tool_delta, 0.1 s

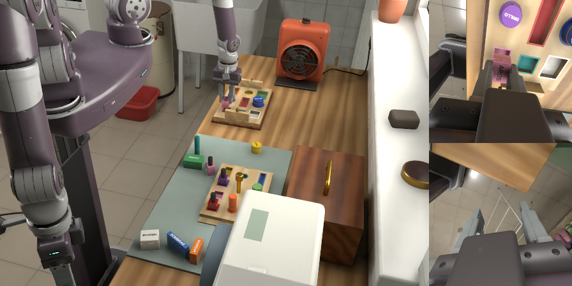R -268 660 487, 0 100 0, 30 0 -95, 60. L 54 798 1356, -1 100 -1, 96 0 -27, 26. Base. Camera 1722, 1 60 80, 100 -1 0

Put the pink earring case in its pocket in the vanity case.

R500500500500500500500 L500500515500500501474 B500500500
